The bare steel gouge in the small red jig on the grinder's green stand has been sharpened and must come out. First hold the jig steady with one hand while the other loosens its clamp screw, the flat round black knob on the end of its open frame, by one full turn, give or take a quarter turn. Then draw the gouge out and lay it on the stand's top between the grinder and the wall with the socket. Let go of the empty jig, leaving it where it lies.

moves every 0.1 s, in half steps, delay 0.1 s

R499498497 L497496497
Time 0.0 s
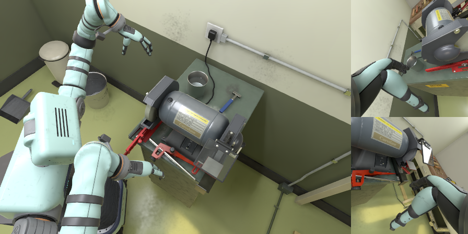C558 R487664298500600500600500504081t513490603i518589604m503590605e456628222 L472646411500600500400500496080t513510603i518411604m503410605e411657442

R499500497 L497498497
Re503496499 L499500497e495496503
Re501488498 Le488488505
Re501482498 Le483484507
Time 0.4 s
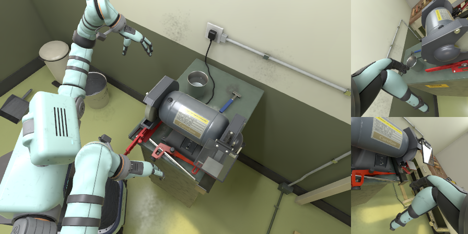C558 R487664298500600500600500504081t513490603i518589604m503590605e456626222 L473646411500600500400500496080t513510603i518411604m503410605e410656442

R497500497e501478498 Le480482508
Re500474500 Le479476508
Re500472500 Le475474507
Re499472502 Le475472507
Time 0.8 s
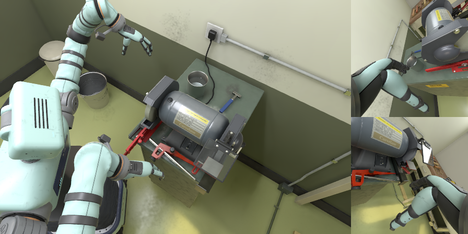C558 R487664298500600500600500504081t513490603i518589604m503590605e455620222 L472646411500600500400500496080t513510603i518411604m503410605e405651444

Re499472502 Le477474505
R498498499e499474502 Le479474506
Re501478503 L496496499e482476504
R499498497e501482503 Le484478503
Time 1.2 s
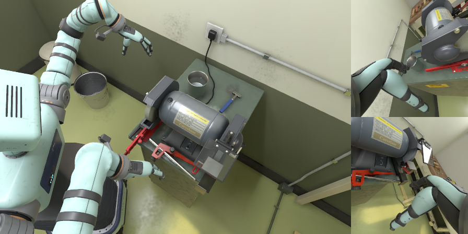C558 R487664298499600500600501504081t513490603i518589604m503590605e455615222 L472646411500600500400500496080t513510603i518411604m503410605e401647445

R499496497e500486500 L497496497e489482503
Re500492500 L497494497e494488500
hold
L499496497
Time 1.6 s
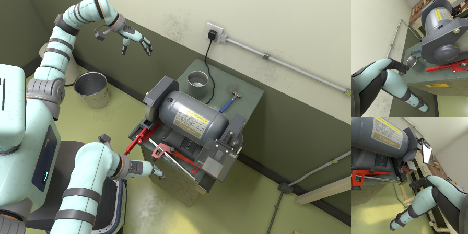C558 R487664298499600500600501504081t513490603i518589604m503590605e455611223 L472646411500600500400500496080t513510603i518411604m503410605e398643445

hold
hold
hold
R499504502516514516500t500505501i500495501m500495500 L494494492496504494500t500495501i500505501m500505500
R503512505533528534500t500510501i500490501m500489500 L496492488491508491500t500490501i500510501m500511500
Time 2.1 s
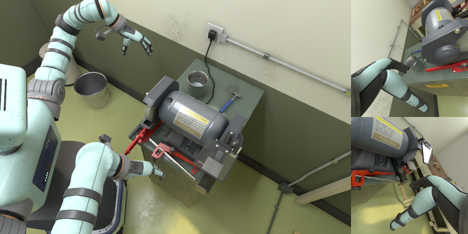C558 R487664298498600501600502502081t513490603i518589604m503590605e455613222 L472646411500600499400500497080t513510603i518411604m503410605e398644446

R505518504545540549500t500511501i500488501m500488500 L497494484487510489500t500489501i500512501m500512500
R504520501550550559500t500513500i500488500m500488500 L496494482485512487500t500487500i500512500m500512500
R501518498549556563500t500512500i500489500m500488500 L492492478482514484500t500489500i500510500m500511500
R499516496546558566500t500502500i500501500m500499500 L492492474480516483500t500493500i500504500m500502500
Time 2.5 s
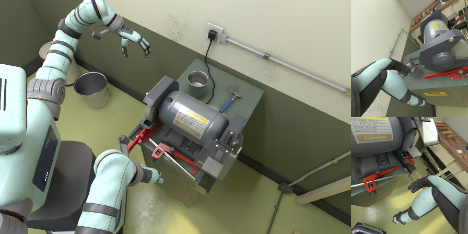C558 R487668301470589535591538481064t513501605i518577606m503578605e458622217 L472646408508599490400508503063t513499605i518423606m504422605e398650447

R497514495542556569500t500509500i500495500m500496500 L492494472480518483500t500498500m500501500
R496514494537554571500t500503500i500498500m500498500 L494494468480518483500t500498500i500501500m500501500
R496512494533552572500t500504500i500497500m500495500 L495492465482520485500t500488499i500508499m500506499
R494512494528550573500t500501500m500499500 L496492461484522484500t500498500i500501500m500502500
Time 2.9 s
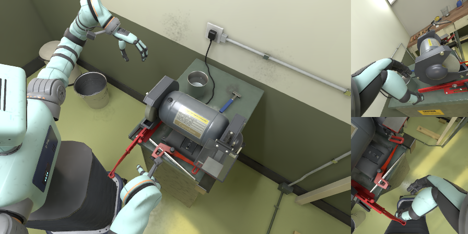C558 R487671301457551575545584469049t513510605i518571606m503572605e459636210 L471645401519595473404523514052t513493605i518428606m504427605e399661447

R493512496525546576500t501512498i500493499m500496499 L498492455484522484500t500495500i500503500m500502500
R494512500523544577500t500501500i500498500m500498500e495548484 L498494449486524485500t500505500i500498500e528534492
R493512502521540577500t500505500i500496500m500497500 L498494442490526486500e535526491
R492514504520534578500t499495500i500501500m500500501 L501494435495528490500e539508492
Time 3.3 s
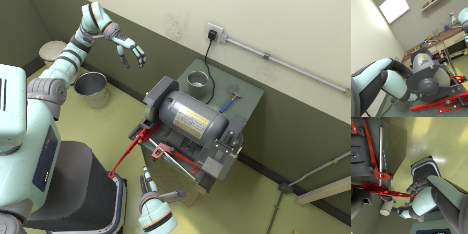C558 R486673302475508596473595485039t513515604i518567605m504568605e457650204 L472644389524588458412538528045t513488604i518432605m504430605e405670446

R494516506521530583500t500496500 L503498427501528492500
R494516506521528583500i500501500 L505500422504530493500
R493520508518524584500 L508502420510528495500
R492524512520520585500m500500499 L508508418514526496500e550456489
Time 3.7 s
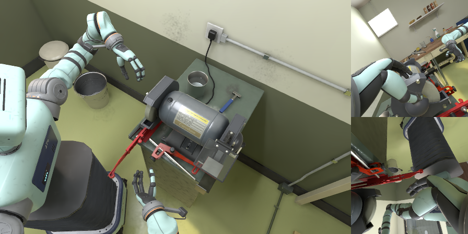C558 R486676304501485599421560510044t513511604i518567605m504568606e456664202 L473644373519587455422541548048t513491604i518431605m504430605e414665445

R491526514522516585500 L509514421520524498500e558452484
R491528514522512585500 L512518426523520499500e565452477
R492530516522510581500 L513522430525516500500e574462468
R491532516523508575500 L512530432525514500500e581478459
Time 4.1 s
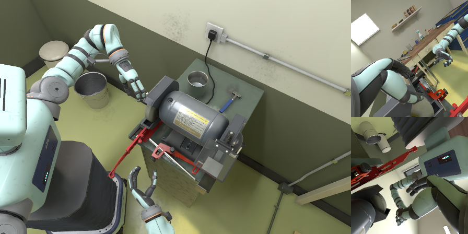C558 R486682306523479595403504524044t513511604i518567605m504568605e454676203 L475648358513593465431534564048t513491604i518431605m504430605e424656441

R491532516525506571500 L513536435528510499500e583486452
R491532516525504570500 L515542437530506499500
R489530515525504565500e473566518 L515550444530502497500
R489530513526504561500e470564520 L515556450530500493500
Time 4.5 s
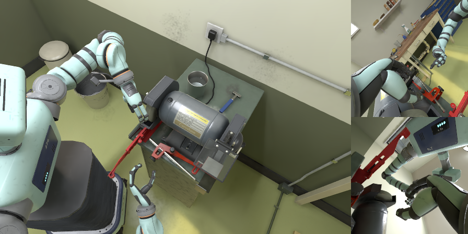C558 R485690310539480590419447524044t513511604i518567605m504568605e449692206 L479656344510598484437519576048t513491604i518431605m504430605e441652431

R489530513525506557500 L515560456530496491500
R487528513525506552500 L515564461528492491500
R487526513525504551500 L515566467527488490500
R490526511525504546500 L513566473525488487500
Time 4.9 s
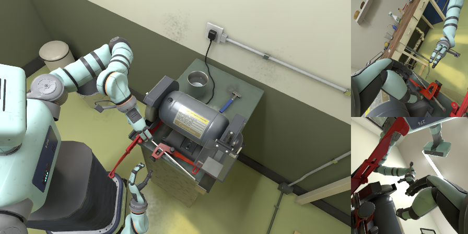C558 R483698313552484584456411510044t513511604i518567605m504568605e438710211 L483672334516598510435503576048t513491604i518431605m504430605e456651417

R489526509523506544500 L511562478521488486500
R489524507523506539500 L509554484517486487500
R491518508520504534500 L506548489515488488500e523524463
R492514506516504528500e475524519 L505542491512490489500
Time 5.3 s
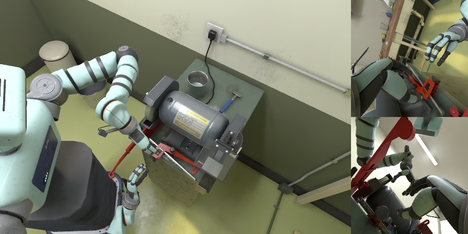C558 R482704315560487579487401494044t513511604i518567605m504568605e429720217 L486686330523593527428498570048t513491604i518431605m504430605e463654407

R492512504513506523500 L506536494509490491500
R495512503514506521500 L504530493509492492500
R495512503513504519500 L502524494506494494500
R493510502511504518500 L501518496506494494500
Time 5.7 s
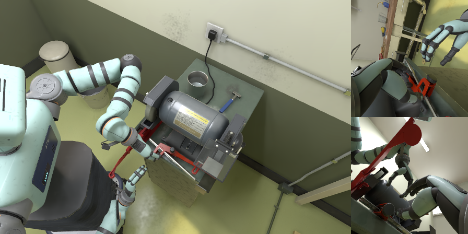C558 R481708316565490576505402483044t513511604i518567605m504568605e423724221 L488694329527589536424497565048t513491604i518431605m504430605e465657402

R496504501507502511500
R498500499503500503500
hold
R497496501
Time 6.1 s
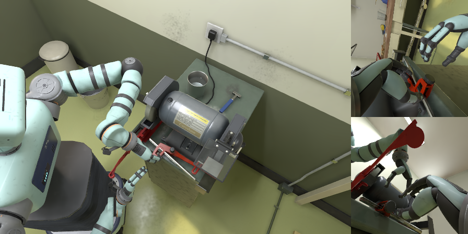C558 R481709316566491574512403478044t513511604i518567605m504568605e421725222 L488696329528588538422498563048t513491604i518431605m504430605e466657401

R497496501
hold
R498496499
R496494501 L496496501
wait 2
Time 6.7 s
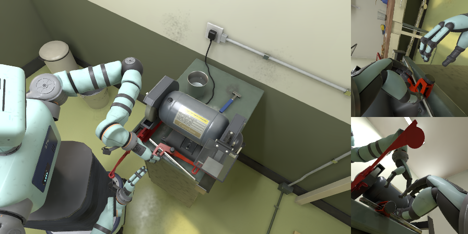C558 R480709316566491574511403478044t513511604i518567605m504568605e420726222 L488696329528588538422498563048t513491604i518431605m504430605e466657401

L498496499
hold
L501502503
L504514508
L509522511
L511526512500498500500
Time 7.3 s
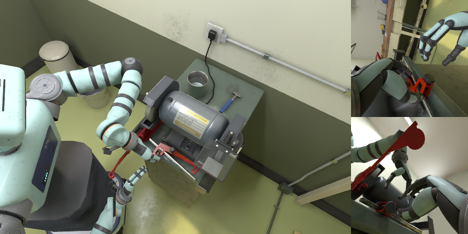C558 R480709316566491574511403478044t513511604i518567605m504568605e420726222 L489698329528588538422498563048t513491604i518431605m504430605e466659401

L511526512
L509524511
L505522510
L504518508
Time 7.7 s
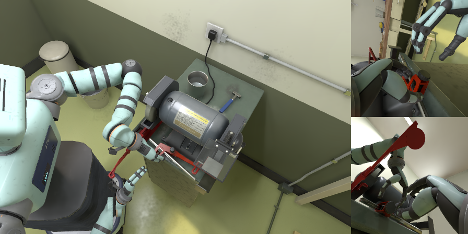C558 R480709316566491574511403478044t513511604i518567605m504568605e420726222 L491704332528588538422498562048t513491604i518431605m504430605e464664404

R501498503 L504514508t500499500i500501500m500501500
R504498508 L503510505t500492500i500505500m500502500
R504500514 L501506504t500497500i500502500
R505500516 Lt500493500i500507500m500507500
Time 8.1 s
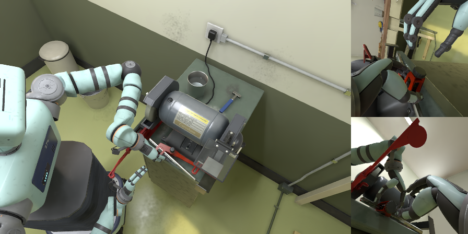C558 R481709317566491574511403478044t513511604i518567605m504568605e421726224 L493708334528588538422498562043t513488604i518433605m504431605e463667406

R507500517 Lt500490500i500511500m500512500
R507502517 Lt500489500i500512500m500512500
R505500516 Lt500490500i500511500m500512500
R506500515 Lt500497499i500502499m500500499
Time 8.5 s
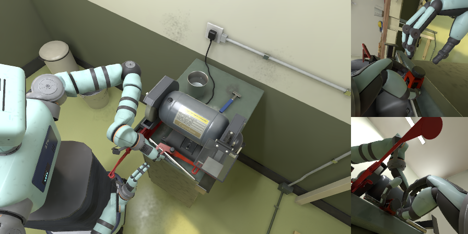C558 R483710321566491574511403478044t513511604i518567605m504568605e423727227 L493708334528588538422498562023t513478604i518443605m504442605e463667406

R506498515 Lt501490496i500506497m500501498
R508498513 Lt502480492i499512495m500503497
R507498511 L498498499t501487495i500508497m500503498
R505498510 L499498497501500498500t500489497i500509498m500507499
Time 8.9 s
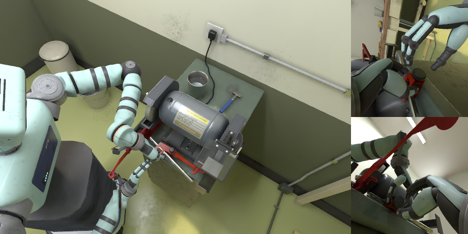C558 R485710324566491574511403478044t513511604i518567605m504568605e425727230 L493709334528588538422498562012t514471602i517448603m504444604e462668406

R505498510 L499498497m500506499
R506496508 L498500499503500499500
R506496506 L498502499504500499500
R504498506 L496502499503500499500t500488496
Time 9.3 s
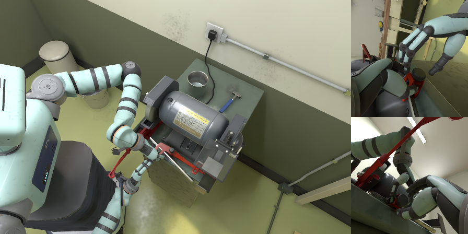C558 R486710326566491574511403478044t513511604i518567605m504568605e426727233 L493709334530587539422498562012t514472602i518449603m504446604e463668405

R503498505 L497504501503500499500t500485495i499509497m500506498
Lt501482494i499510497
Lt501481493i499511496m500507497
Lt501480493i500513496m501509497
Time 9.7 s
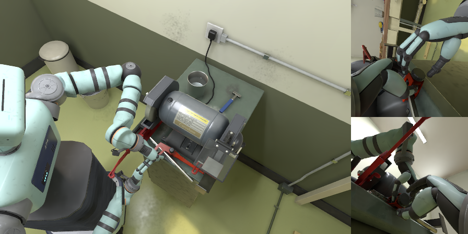C558 R487710327566491574511403478044t513511604i518567605m504568605e427727233 L493709334531586540422499562011t513472602i517450603m503446604e463668405

L499502502
R497496501t500506500i500494500m500495500
R496496505500502500500t500511500i500489500m500489500
R496498505t500512500i500488500m500488500
R497498503500502500500t500511500i500489500m500489500
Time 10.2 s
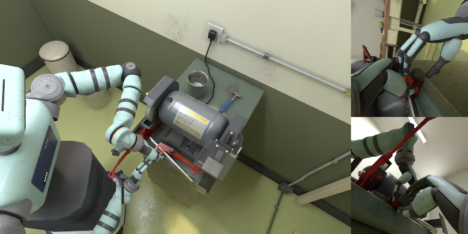C558 R487710328567491574511403478028t513519604i518559606m504559605e426728234 L493709334531586540422499562010t514472603i518450603m504447604e463668405

Rt500506500i500496500m500495500
Rt500499500m500501500
Rt501510497i500491497m500498499
Rt502520493i499484494m500494497
R499498502492500493500t503528489i499479492m500491496
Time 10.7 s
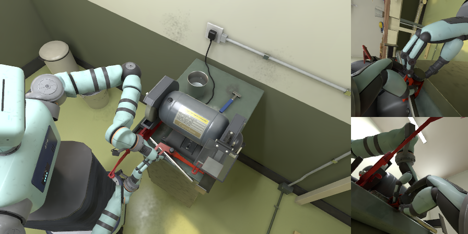C558 R487710328567491573511403478022t513522604i518556606m503556605e426728234 L493709334531586540422499562010t514472603i518451603m504447604e463668405

R500498500480502479500t502520494i499485495m500494498
R500498500463504460500t502518494
R500498500446506442500t502520493i499483494e551460460
R500500500435508428500t502522492m501494498
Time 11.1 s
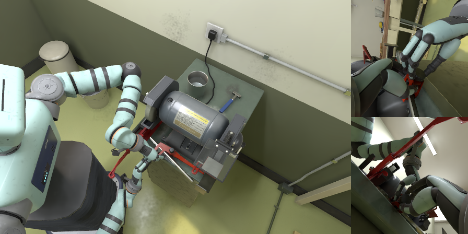C558 R487710328567492574489401499021t513523604i518556606m503555605e429725231 L493709334531586540422499562010t514472603i518451603m504447604e463668405

R500500500430508424500t502524491i499481493m501493497
R500498500429508423500t502525490i499479492m501492497
R500498500429508423500
R500500500430508424500
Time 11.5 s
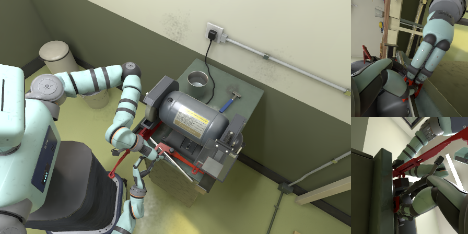C558 R487710328567492573436444552020t513524604i518557606m503556605e443710218 L493709334531586540422499562010t514472603i518451603m504447604e463668405

R500500500429508423500
R500498500429508423500
R502498501430506424500
R502498501429508423500
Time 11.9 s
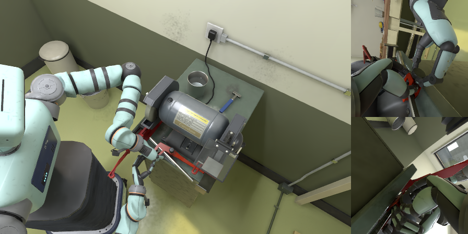C558 R487710327567491574429520567020t511524604i518556606m503556605e453692211 L493709333531586540422499562010t514472603i518451603m504447604e463668405

R502498501428510425500e564390517
R501498503430508426500
R501498503431508429500
R500498500439508437500t503513496i500490497m500496498
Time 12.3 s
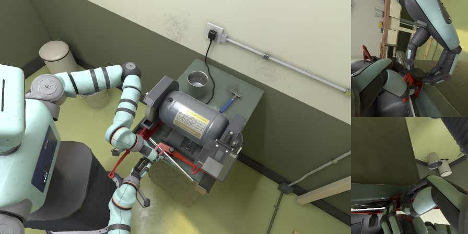C558 R487710327567491573459578547020t511523604i518556605m503555605e463675215 L493709333531586540422499562010t514471603i518451603m504447605e463668405

R499498502453506453500t501500500i500501500m500500501
R499498502472504472500t500499500m500501500
R500498500489502488500t500499500i500502500m500502500 Li499512496m500509496
Rt500499500i500502500m500503500
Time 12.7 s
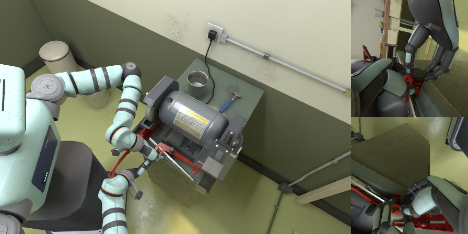C558 R487710327568492573488597522024t512521604i518558606m503556605e471664226 L493709334531586540422499562010t514471603i518450603m504447605e463668405

Rt500498500i500502500m500503500
Rt500493500i500506500m500508500
Rt501493500m500506500
Rt501495500
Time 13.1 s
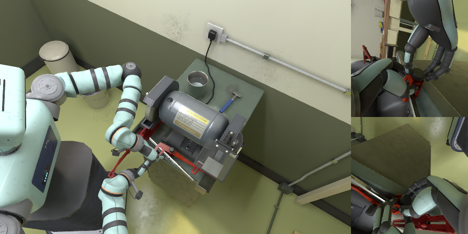C558 R487710327568492573488597522035t511516604i518563606m503563605e471664226 L493709333531586540422499562010t514471603i518450603m504447604e463668405

hold
hold
R499498502
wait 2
R497498501
hold
R497498501501500503500
R499498502512498515500
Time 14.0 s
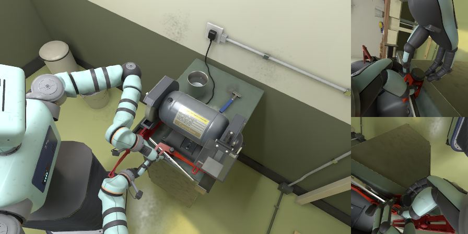C558 R487710327568492573488597522038t512514604i518564606m503564605e471664226 L493709333531586540422499562010t514471603i518450603m504447604e463668405

R499498502528498530500
R497498501547496549500 Lt499481493i499511496m500509495
R497498501561492564500
R498498499569490571500
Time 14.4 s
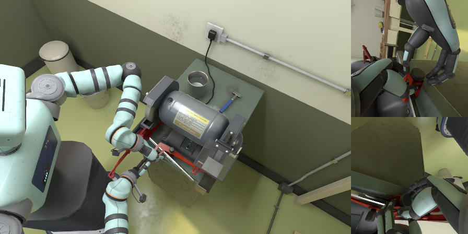C558 R487710328568493573461580545038t512514604i518564606m503564605e465673216 L493709333531586540422499563010t513471603i518450603m504447604e463668405

R498498499572490575500
R498498499571492577500
R497500501571492577500
R497500501572492575500e445596520
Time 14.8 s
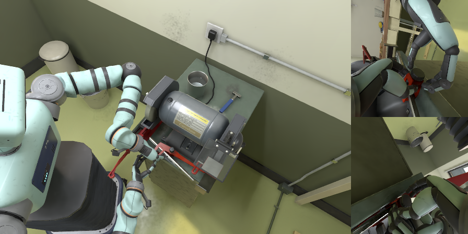C558 R487710328568494573428514568038t512514604i518564606m503564605e451697212 L493709333531586540422499562010t513471602i517450603m504447604e463668405

R499498502574492575500
R499496502574492575500
R497498501573492577500
R497498501571494577500
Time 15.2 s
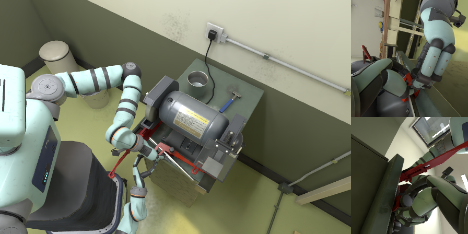C558 R487710328567493574439438550038t512514604i518564606m503564605e440714220 L493709333531586540422499562010t513471602i517450603m504447604e463668405

R499498502571494577500
R497498503570492574500
R497498503567494571500t501503501i500496500m500497500e451544553
R497496501553496556500t501505501i500494500m500495500
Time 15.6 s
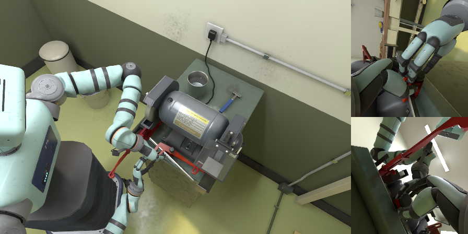C558 R487710328567492574479402508038t512514604i518564606m503564605e431724229 L493709334531586540422499562010t513471602i517450603m504447604e463668405

R499496502536496537500t500505500i500494500
R499496502520498521500t500505500i500494500m500495500
Rt500505500i500494500m500495500
R497498501i500499500m500495500
